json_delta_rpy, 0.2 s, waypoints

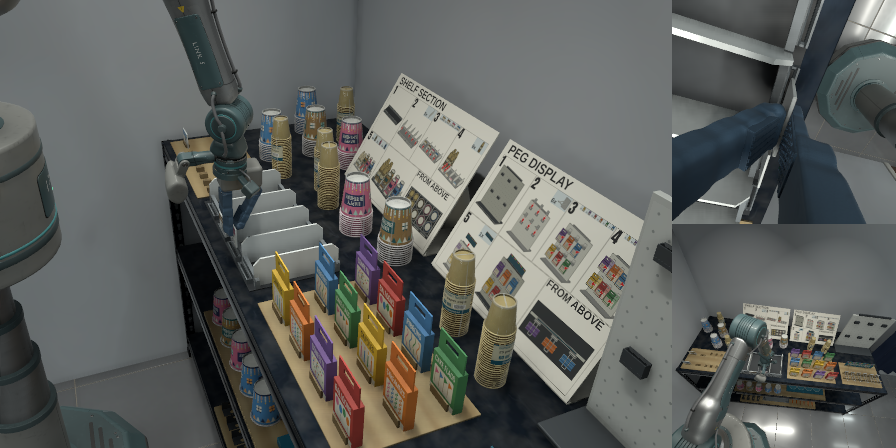R 503 -130 64, -2 9 -100, -100 -1 2, 2. Base. Camera 255 -1256 746, 34 79 -51, 92 -38 2

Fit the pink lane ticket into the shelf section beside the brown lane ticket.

{"arm": {"position": {"x": -1.1, "y": -0.5, "z": -15.3}, "rotation": {"roll": 0.0, "pitch": -0.4, "yaw": -0.5}, "grip": 0.00}, "base": {"forward": -0.2, "left": 0.1, "turn_left": 0.0}}
